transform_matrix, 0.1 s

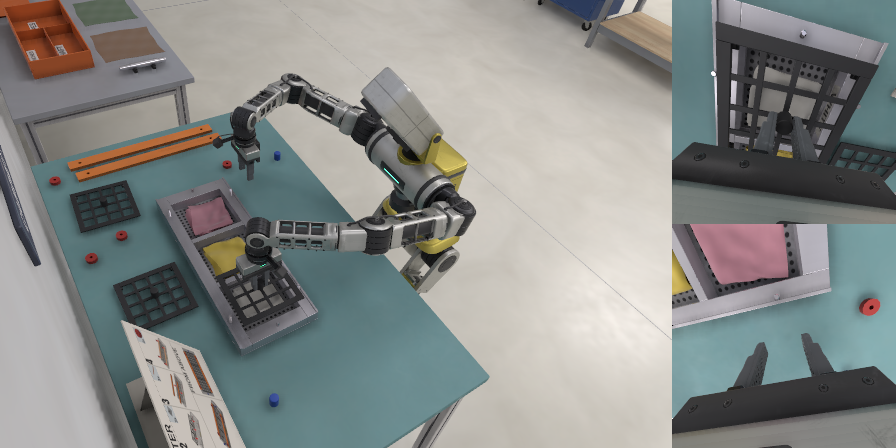R 437 -335 122, 0 0 -100, 1 -100 0, 48. L 595 75 102, 0 0 -100, 100 1 0, 21. Base. Camera 968 847 1267, -42 -54 -73, -84 53 9
right matrix: 1.000 0.012 0.000 0.437 0.012 -1.000 0.001 -0.335 0.000 -0.001 -1.000 0.122; gripper: 0.048
left matrix: -0.005 1.000 -0.004 0.595 1.000 0.005 -0.001 0.075 -0.001 -0.004 -1.000 0.102; gripper: 0.021
base: 0.000 0.000 0.000

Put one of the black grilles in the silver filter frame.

left matrix: -0.006 1.000 0.000 0.597 1.000 0.006 -0.002 0.073 -0.002 0.000 -1.000 0.084; gripper: 0.000
